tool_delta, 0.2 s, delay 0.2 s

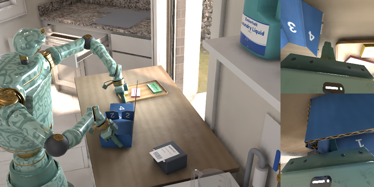R -133 1034 1328, 56 83 -3, 3 2 100, 15. L -128 1029 1711, 21 97 -12, 3 11 99, 0. Base. Camera 1057, -2 49 87, 100 3 0

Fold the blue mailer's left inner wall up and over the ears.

R503497512501498500499 L498481499509500499514 B500500500
